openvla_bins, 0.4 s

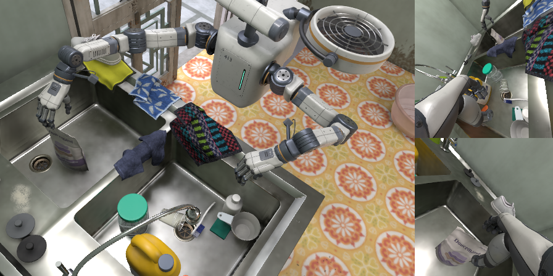R -514 -70 1141, -21 62 75, -42 64 -64, 66, tips 15 6 125, 21 87 126, 4 88 125, -12 88 121, -28 90 109. L 131 120 1044, -23 68 69, 97 11 21, 34, tips 15 -22 125, 21 -71 125, 4 -71 125, -12 -72 122, -27 -74 110. Camera 1232, 12 -59 -80

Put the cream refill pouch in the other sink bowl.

120 152 154 129 128 128 177 128 128 128 128 128 128 128 128 128 128 128 128 128 128 128 128 128 128 128 128 128 91 128 128 128 128 128 128 128 128 128 128 128 128 128 128 128
